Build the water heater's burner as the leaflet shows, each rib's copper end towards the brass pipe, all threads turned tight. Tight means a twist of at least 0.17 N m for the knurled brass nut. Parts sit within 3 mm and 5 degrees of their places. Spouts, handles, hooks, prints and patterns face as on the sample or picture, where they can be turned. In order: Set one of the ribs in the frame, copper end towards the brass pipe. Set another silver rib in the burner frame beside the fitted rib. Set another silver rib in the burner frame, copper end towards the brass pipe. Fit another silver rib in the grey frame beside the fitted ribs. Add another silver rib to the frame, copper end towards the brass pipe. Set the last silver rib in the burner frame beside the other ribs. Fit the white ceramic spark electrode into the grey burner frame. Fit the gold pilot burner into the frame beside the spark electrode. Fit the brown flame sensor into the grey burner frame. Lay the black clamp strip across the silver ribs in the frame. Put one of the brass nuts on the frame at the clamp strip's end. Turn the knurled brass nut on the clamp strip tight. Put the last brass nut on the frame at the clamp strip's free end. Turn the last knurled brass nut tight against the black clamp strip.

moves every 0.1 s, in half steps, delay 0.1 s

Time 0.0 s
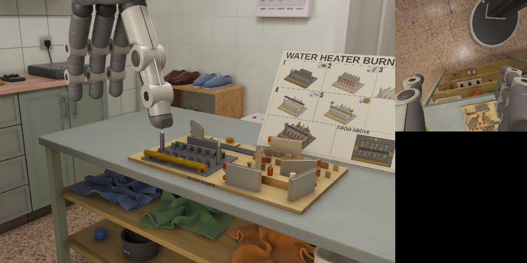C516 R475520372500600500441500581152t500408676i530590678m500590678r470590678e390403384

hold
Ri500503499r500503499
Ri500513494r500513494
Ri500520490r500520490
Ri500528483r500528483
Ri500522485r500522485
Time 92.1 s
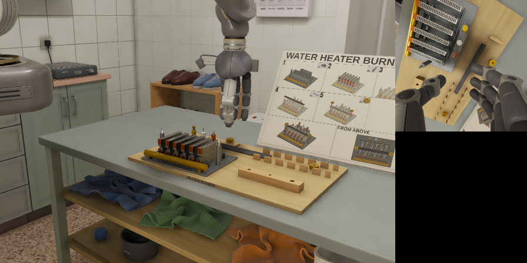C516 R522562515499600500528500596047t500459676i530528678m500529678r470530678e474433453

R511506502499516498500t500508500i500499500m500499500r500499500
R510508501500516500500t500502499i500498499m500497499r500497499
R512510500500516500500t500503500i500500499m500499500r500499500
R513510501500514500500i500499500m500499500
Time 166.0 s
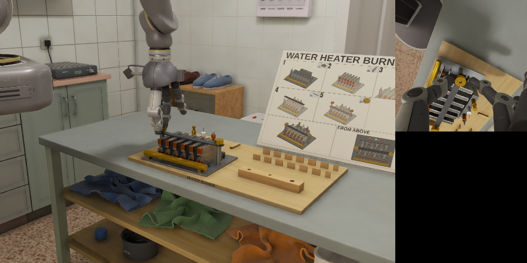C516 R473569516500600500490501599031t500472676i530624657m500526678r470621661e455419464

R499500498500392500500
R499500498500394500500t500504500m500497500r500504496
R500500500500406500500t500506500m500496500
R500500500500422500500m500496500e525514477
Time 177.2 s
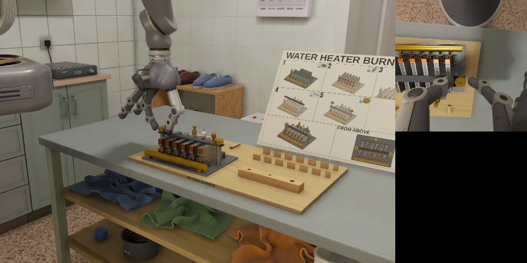C516 R473570516500600500413500549024t500475676i530624657m500523678r470625657e462422457

Rt500500499m500494500
R499500503t500501500m500499500
Rt500503499i500497502m500496498r500498501
Ri500494505m500497498r500496503
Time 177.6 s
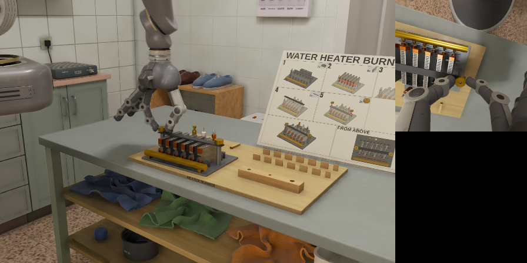C516 R473570516500600500410500543021t500475676i530624658m500520678r470624658e462422457

R501500502500506500500t500505499i500493506r500494505
R502500503500534500500t500504499r500494505e498498504
R503500505500566500500i500494504m500496499r500494505
R502500503500590500500i500496503r500495504
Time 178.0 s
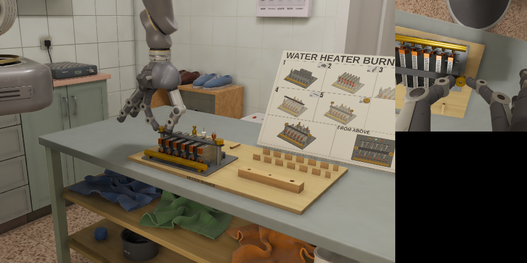C516 R473570517500600500419500559020t500476676i530617663m500520678r470618662e461422458

R501498502500602500500
R501498502500608500500
R501500502500610500500
R501500502500610500500
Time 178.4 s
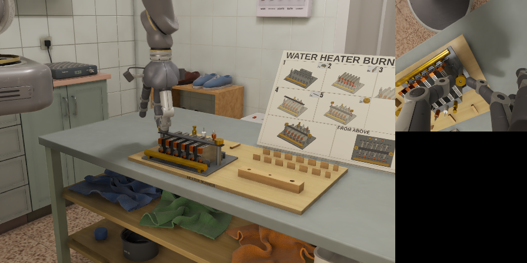C516 R473570517500600500486500599020t500476676i530614665m500519678r470614665e455419464

R501500502500610500500
R502500499500612500500
R502500499500612500500e476492522
R502500499500612500500
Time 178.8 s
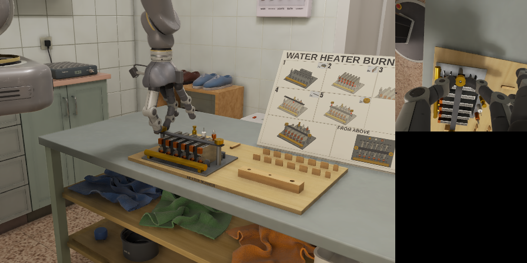C516 R474570517500600500567500574020t500476676i530614665m500519678r470614666e450417470

R502500499500612500500
R499500498499610498500
R499500498499610498500
R499500498500610500500
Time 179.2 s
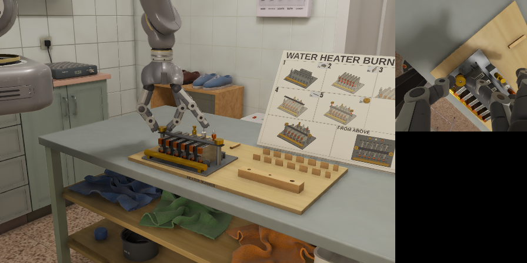C516 R474570517500600500600500496020t500476676i530614665m500519678r470614666e443416476

R499500498500610500500e477498519
R499500498500612500500
R499500498500612500500
R499498498500610500500
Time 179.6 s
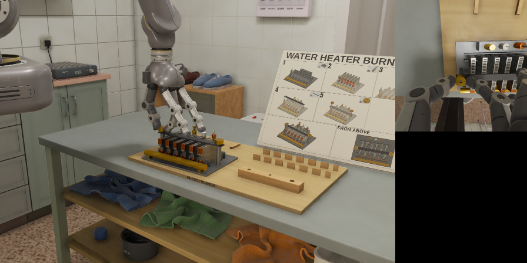C516 R474570517499600500561501421020t500476676i530614665m500520678r470614666e437416481

R499500498499610498500
R498500501499610498500
R498498501500608500500t500503499i500499501m500497499r500499500
R498500501500598500500t500501500i500499500m500499500
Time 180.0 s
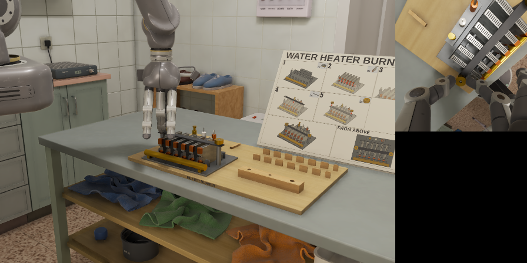C516 R473570516500600500469500405020t500477676i530614666m500520678r470614666e430417488

R500500500500578500500t500499500i500500499m500501500r500501500
R500500500500516500500t500497500i500501499m500502500e498500501
R499500498500452500500t500496500m500503500
R502500499500412500500t500495500m500504500
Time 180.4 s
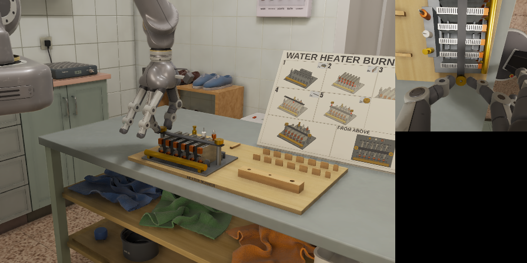C516 R473570516500600500455500411024t500474676i530614665m500522679r470615665e428417489

R500500500500394500500i500504497m500505500r500505496
R501498502500388500500t500498500i500507495r500505496
R502498499500388500500i500508494r500505496e535496469
R502500499500390500500i500506495r500505496
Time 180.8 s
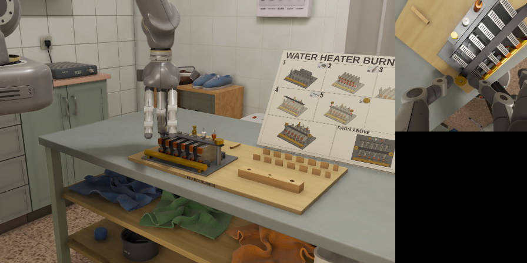C516 R474569517500600500528500404032t500471676i530620661m500526679r470619662e435416483

R500500500500390500500i500503497r500505495
R499500503500390500500i500502498
R501500502501390502500r500505496
R502500499501390502500
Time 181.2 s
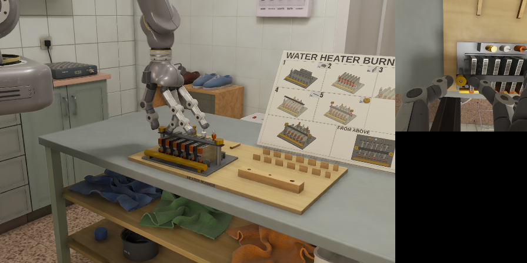C516 R474570517500600500591500459032t500471676i530624657m500527679r470620661e442416477

R502500499500388500500r500505496
R498500501500388500500r500504496e534506471
R498500501500390500500r500502498
R500500500500390500500
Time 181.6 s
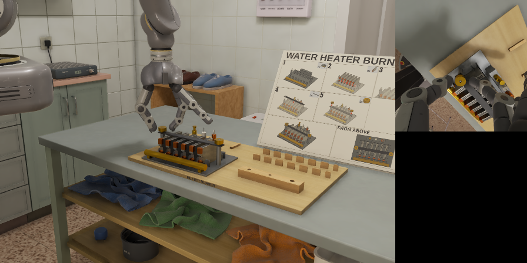C516 R474570517500600500585500553032t500471676i530624657m500527679r470625657e448417471

R498500501498390501500
R498500501498390501500
R500500500500390500500
R499500498501390502500
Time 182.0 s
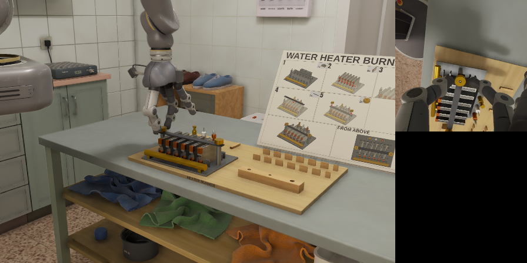C516 R474570517500600500525500597032t500471676i530624657m500527679r470625657e454419465

R499500498500390500500
R500500500500390500500
R500500500500394500500t500504500m500496500
R500500500500406500500t500506500m500494500e528516473
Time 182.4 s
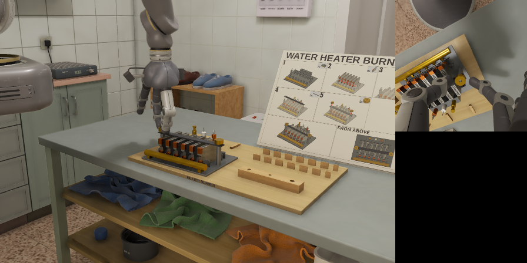C516 R473569517500600500442500582032t500471676i530624657m500527679r470625657e460421459

R499500498500418500500m500494500
R500500500500448500500t500506500m500494500
Rt500501499m500494499
R500500500500498500500m500493499
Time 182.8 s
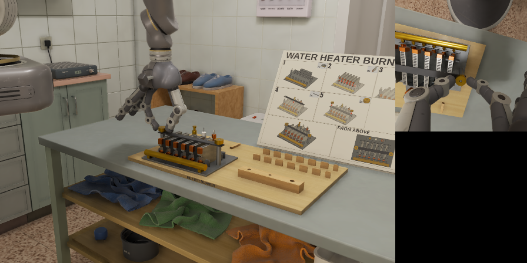C516 R473569517500600500410500543021t500476677i530624657m500520679r470625657e464423456

R500500500t500504498i500499501m500495498r500498502
R500500500500504500500t500505499i500495505m500496498r500494505
R500500500500528500500i500493506r500494505
R501500502500560500500i500493506r500495504
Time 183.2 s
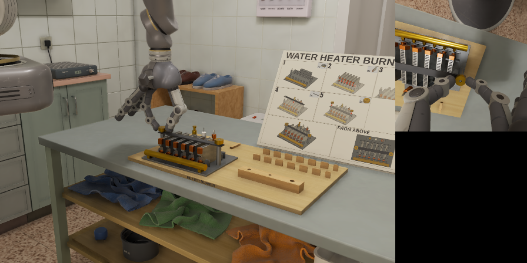C516 R473570517500600500412500547019t500476676i530622659m500519678r470622660e463423456

R500500500500586500500i500497503r500494504
R500500500500600500500i500497502r500494504
R500500500500606500500i500499500
R501500502500610500500i500501499r500498502
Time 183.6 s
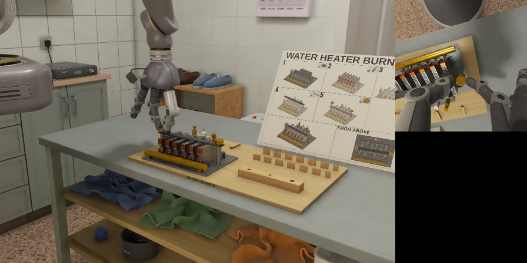C516 R473570517500600500461500592019t500477676i530615665m500520678r470614665e458420462

R501500502500612500500
R500500500500612500500
R500500500500612500500
R502500499500610500500
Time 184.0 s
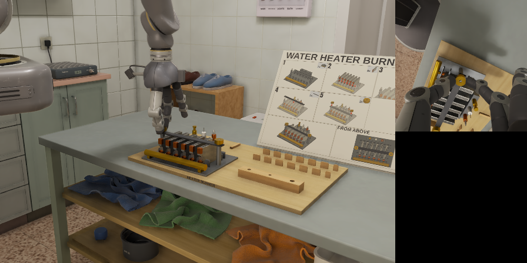C516 R474570517500600500555500583019t500477676i530614666m500520678r470613666e451418468

R502498499500610500500e477494519
R500500500500612500500
R500500500500612500500
R500498500500610500500
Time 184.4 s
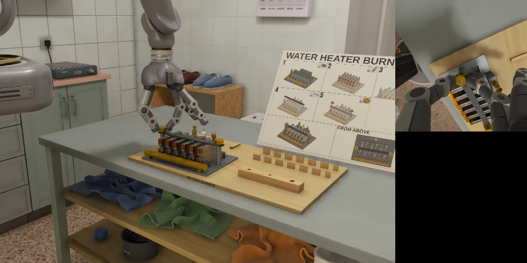C516 R474570517499600500598501522019t500477676i530614666m500520678r470613666e445416473

R499500498499610498500
R499500498499612498500
R500500500500612500500
R499500498500610500500
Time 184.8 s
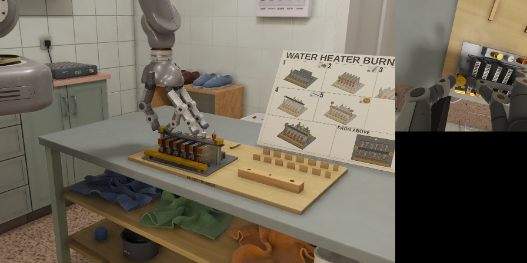C516 R474570517499600500580500439019t500477676i530614666m500520678r470613666e439416480

R499500498499610498500e472498523
R500500500499610498500
R499500498500612500500
R499498498500612500500t500503499i500504497m500496499
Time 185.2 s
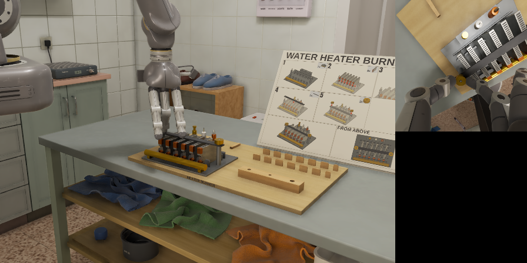C516 R473570517500600500505500400019t500477676i530614666m500520678r470613666e432416485

R500498500499600498500t500501500i500502499m500498500
R500500500499584498500t500500499i500499500m500501500
R500500500500538500500t500498500i500498501m500502500
R500502500500482500500t500497500i500498501m500503500
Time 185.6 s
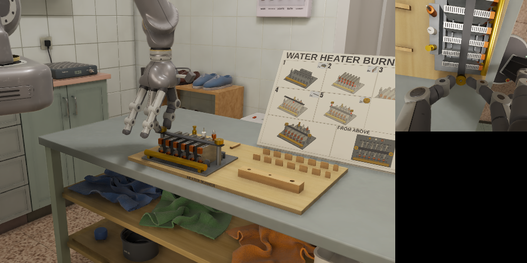C516 R473569517500600500440500420021t500476676i530614666m500521679r470613666e427417490

R502500499500448500500t500496500i500497502m500504500
R502500499500432500500t500496500i500502499m500505500r500504497
R500500500500432500500i500507495r500508494
R500500500500442500500i500510492r500509493
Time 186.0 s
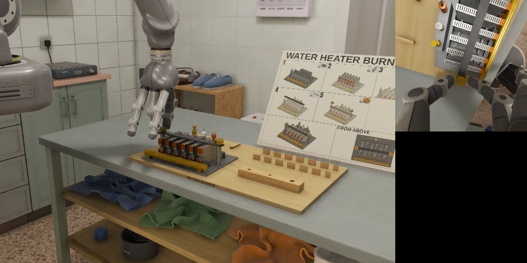C516 R473570516500600500476500403029t500472676i530614666m500525679r470615665e431417487

R500502500500464500500i500508493r500507494
R500506500r500504496
R500506500i500503497
Rr500502498
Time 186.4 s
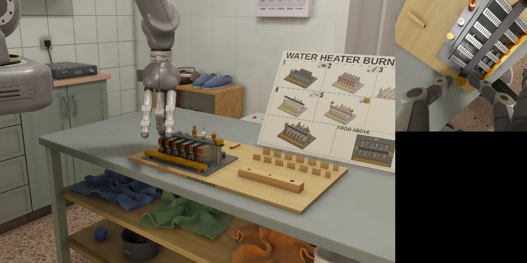C516 R473571517500600500498500400032t500472676i530624658m500527679r470623658e432417486

hold
R500500500500500500500
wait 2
R502502499t500502500m500497500
Rt500506500m500494500
hold
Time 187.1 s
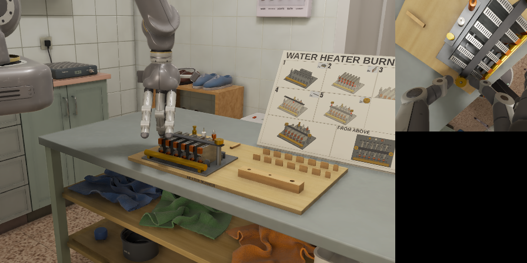C516 R474571516500600500498500400030t500472676i530624657m500526679r470624657e433417486

Rt500506500m500494500
Rt500506500m500494500
Rt500500499m500497499
Rt500509496i500498502m500486494r500498502
Rt500520491i500495505m500470485r500494505
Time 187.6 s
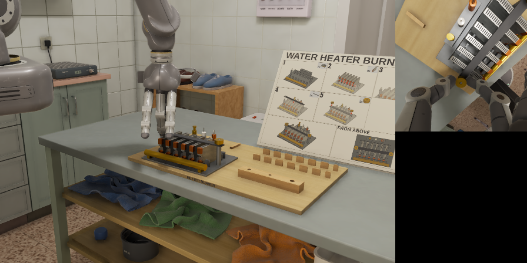C516 R474571516500600500498500400019t500477676i530624657m500520678r470624657e433417486

Rt500531485i500493506m500457474r500493506
R500500500500508500500i500492506m500457474r500492506
R500498500500518500500i500492506m500457475r500492506e501498497
R499498498500528500500i500492506r500492506
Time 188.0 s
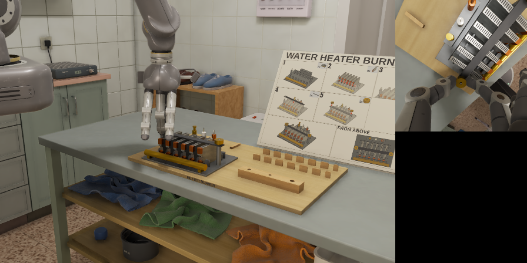C516 R474571517500600500493500400016t500479675i530616664m500518677r470616663e433417487

R499498498500534500500i500492505r500492505
R499498498500536500500i500492505r500492505
R500498500500536500500i500492505r500492505
R500498500500536500500i500492505r500492505
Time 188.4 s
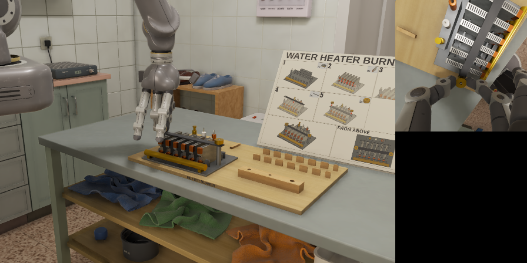C516 R474571516500600500468500405016t500479675i530607670m500518677r470607670e431418489

R498498501502536499500i500492504r500492504
R498498501502536499500r500493503
R500498500500538500500
R498498501500538500500i500496502r500496502
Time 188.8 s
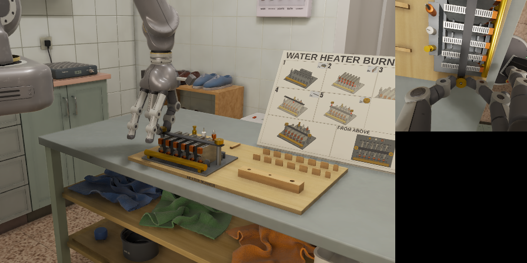C516 R474571516500600500440500420016t500479675i530598675m500518677r470597675e428418491

R498498501500536500500
R500498500500532500500
R500498500500530500500
R498498501500520500500
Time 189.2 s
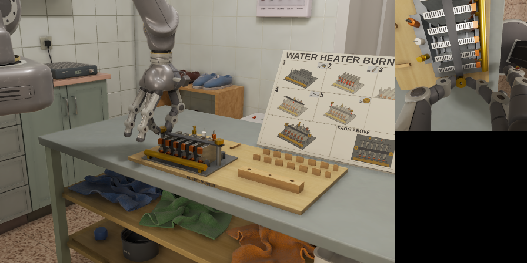C516 R474571516500600500422500437016t500479675i530595677m500519677r470594676e425419493

hold
hold
R498498501502508499500
R498498501502516499500
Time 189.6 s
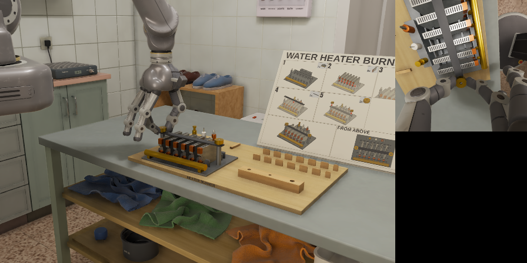C516 R474571516500600500420500440016t500479675i530594677m500519677r470594676e425419493

R498498501500520500500e481506515
R498498501500522500500e473510522
R498498501500522500500
R498498501500518500500e483506513
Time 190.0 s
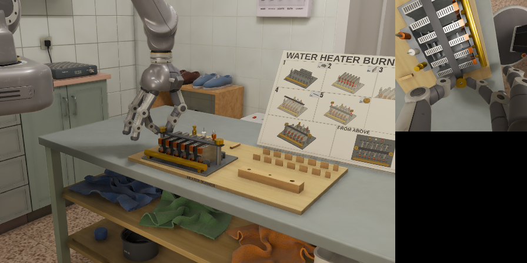C516 R474571516500600500412500452016t500479675i530594677m500519677r470594676e421421497

hold
R498498504502504499500
hold
hold
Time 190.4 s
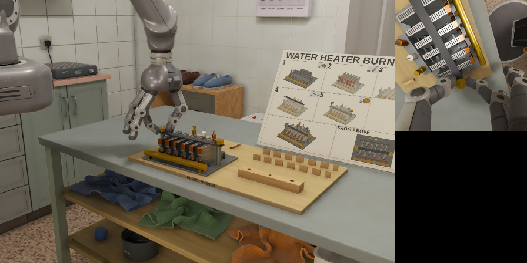C516 R474571516500600500409500458016t500479675i530594677m500518677r470594676e420421498

R500500500500500500500
hold
hold
hold
R500500500
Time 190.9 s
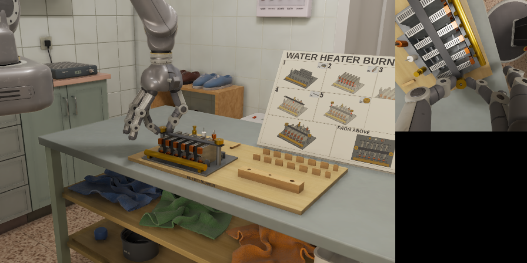C516 R474571516500600500409500458015t500479675i530594677m500518677r470594676e420421498

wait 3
Rt500528486m500459477
R499498503t500514495m500479492
R496498505t500499500m500499500e490502506
R497498507t500498500m500501500e488502508
Rt500497500m500502500
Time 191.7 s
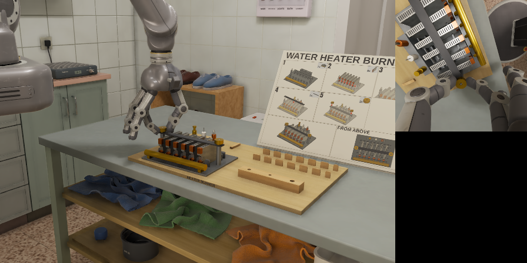C516 R474571516500600500409500458021t500477676i530594677m500521678r470594676e419421498

Rt500497499m500503499
Rt500495500i500510495m500505500r500510495
Ri500517491m500505499r500517491
Ri500523486m500503500r500517490
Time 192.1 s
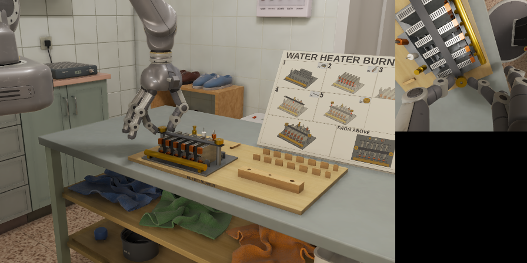C516 R473571517500600500409500458030t500472675i530607671m500526678r470606671e419421499

Ri500519487r500516489
Rr500515489e493504504
Ri500507494
Ri500504496r500507495
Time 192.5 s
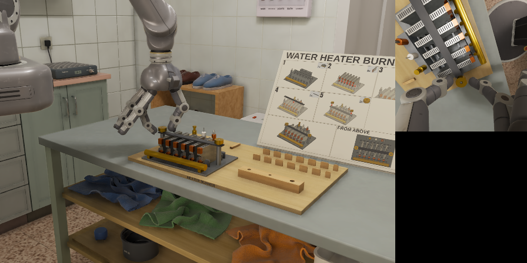C516 R473571517500600500409500458031t500472675i530622660m500526678r470622659e418422499

hold
R499498498i500503497r500501499
R500498500500486500500i500505496
R500498500500466500500
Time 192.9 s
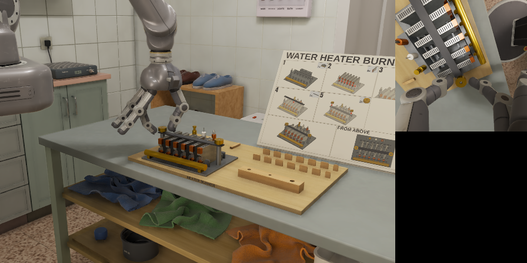C516 R473571517500600500411500454031t500472675i530622660m500526678r470623659e418422499

R502500499500448500500i500503497
R501500497500434500500
R500500500500436500500
R500500500500444500500
